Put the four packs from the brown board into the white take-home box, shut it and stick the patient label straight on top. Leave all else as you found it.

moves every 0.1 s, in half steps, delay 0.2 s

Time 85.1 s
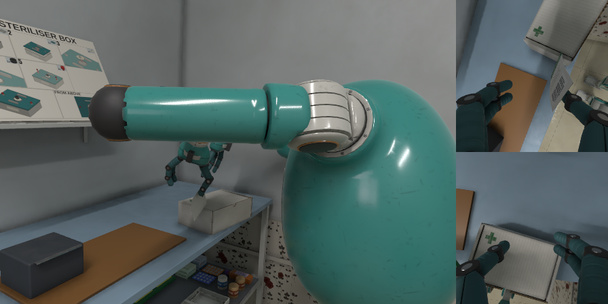C508 R481555528467593514530497595071t500455646i512543647m488543646e568523543 L473557460477591535594530483076t500553644i512461646m488460646e456505372

R475476523 Lt500493501
R489490511 Lt500493500
Lt500493500
Lt500494500
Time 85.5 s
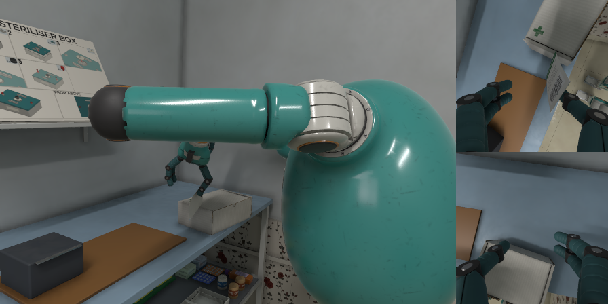C508 R474548534461592511528500596071t500455646i512544647m488543646e566520543 L473557460477591535594530483069t500547645i512461646m488460646e456505372

R500500500 Lt500495500
hold
hold
hold
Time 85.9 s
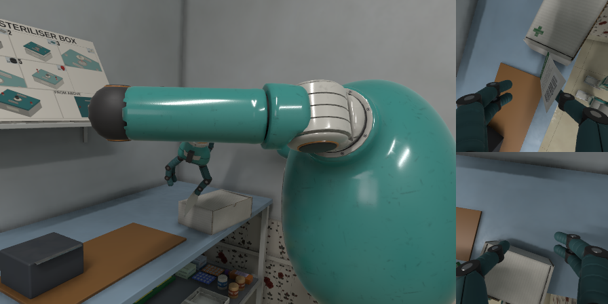C508 R474548534461592511528500596071t500455646i512544647m488543646e566520543 L473557460477591535594530483062t500540645i512461646m488460646e456505372

Lt500500501
Lt500501501
R505502495 L500498500t500500501i500504500m500504500
R527512476492508501500 L500490500i500505500m500505500
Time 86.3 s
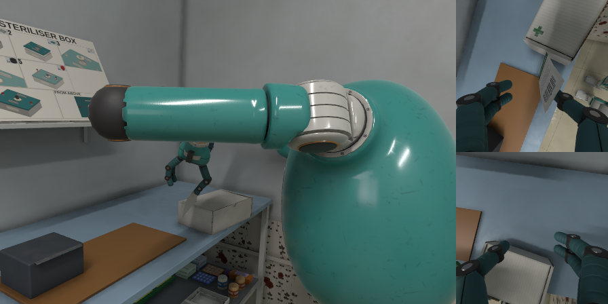C508 R474548534461591511528500596071t500455646i512544647m488543646e566520543 L473557460477591535594530483062t500539645i512461646m488460646e456505372

R553522455484516500500e535534508 L500482500500500498500
R573530440480522499500e545544508 L502478500t500500499i500505500m500505500
R582534433476524499500e553546507 L500476500i500505500m500505500
R586536429474526499500e555548505 L500478500i500505500m500505500
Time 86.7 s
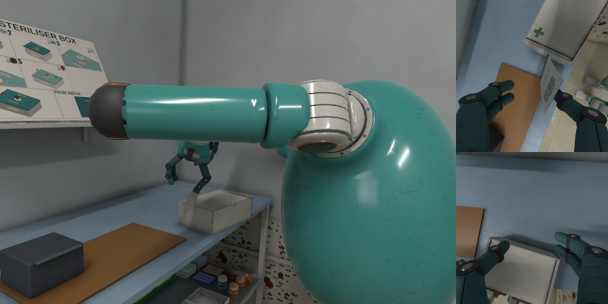C508 R484552526462592507538509592071t500455646i512544647m488543646e572526544 L473554460478591535594530483057t500539646i512465647m488465646e456503372

R587536426473526497500 L500480500i500505500m500505500
R588538428473524497500 L500488500i500505500m500505500
R586536429475524497500 Li500505500m500505500
R582540431475524497500 L500498500i500505500m500505500
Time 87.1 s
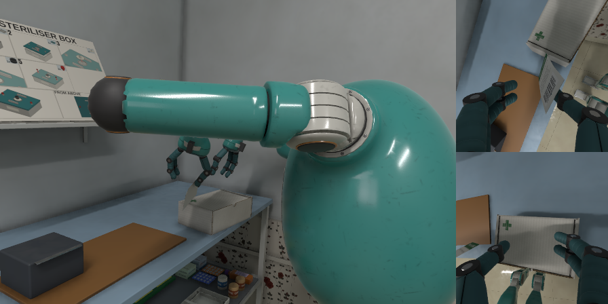C508 R502560510462592496554526580071t500455646i512544647m488543646e585536545 L473550460478591535594530483052t500539645i512471647m488470647e456501372

R572548436477522497500e560554482 Li500505500m500505500
R549564457484514498500e555554477 Li500505500m500505500
R525578477492506499500 Li500505500m500505500
R511584493 Li500505500m500505500
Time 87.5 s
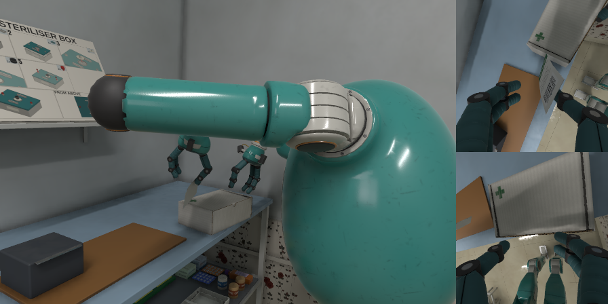C508 R516568498461592489565536567071t500455646i512544647m488543646e598546541 L473550460477591535594530483047t500539645i512476647m488475647e456500372

R498576500 Li500505500m500505500
R483548512 Li500505500m500505500
R473520522 Li500505500m500505500
R469504528500498500500 Li500505500m500505500
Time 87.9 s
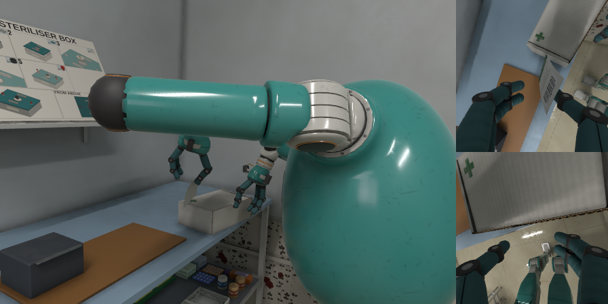C508 R517586497462592487566537565071t500455646i512544647m488543646e603553538 L474550460478591535594530483040t500539645i512482647m488482647e456501372

R472500530500494500500 Li500505500m500505500
R472500532500494502500 Li500505500m500505500
R472500530500494502500 Li500505500m500505500
R474500530500494500500 Li500505500m500505500
